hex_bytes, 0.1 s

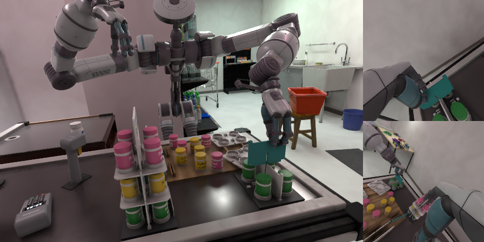R -224 -19 799, 0 100 0, 59 0 -81, 119, tips 21 -14 152, 30 130 154, 6 130 155. L 287 295 621, 1 100 -9, -11 9 99, 0, tips 22 -47 153, 30 -68 154, 6 -66 155. Camera 469, -2 31 95, 100 7 0

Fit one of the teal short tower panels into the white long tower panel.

8018018008008008000008008008008008008008008008007FF80B88A800800800FFF800800800800800800800800800
